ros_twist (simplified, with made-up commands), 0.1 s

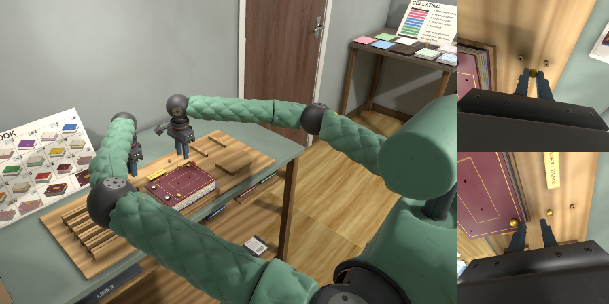R 951 -84 913, 0 0 -100, 100 1 0, 30. L 1031 96 879, 0 0 -100, 100 0 0, 16. Base. Camera -32 616 1733, 60 -57 -56, -70 -72 -1

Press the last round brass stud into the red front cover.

right_twist: {linear: {x: 0.116, y: -0.018, z: -0.131}, angular: {x: 0.00, y: 0.00, z: 0.00}}
right_gripper: {position: 0.030}
left_twist: {linear: {x: -0.208, y: -0.061, z: 0.093}, angular: {x: 0.00, y: 0.00, z: 0.00}}
left_gripper: {position: 0.000}
cmd_vel: {linear: {x: 0.000, y: -0.001}, angular: {z: -0.01}}
